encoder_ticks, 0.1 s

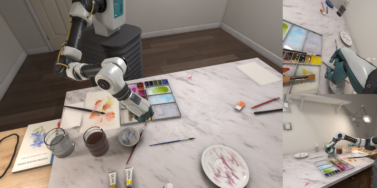R joints 21 51 102 57 -76 -5, 512 -440 58, -5 -2 -100, 96 26 -5, 6, tips 18 31 106, 18 61 107, 7 43 74, -10 40 66, -21 39 59. Torso joints 236. Camera 747 -755 577, -41 58 -70, 84 54 -5
2284,2632,3205,2694,1183,1987,6,18,31,106,18,61,107,7,43,74,-10,40,66,-21,39,59,236

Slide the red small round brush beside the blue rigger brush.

2312,2592,3144,2639,1219,1994,6,18,32,106,18,62,107,6,43,75,-10,40,66,-21,39,60,236
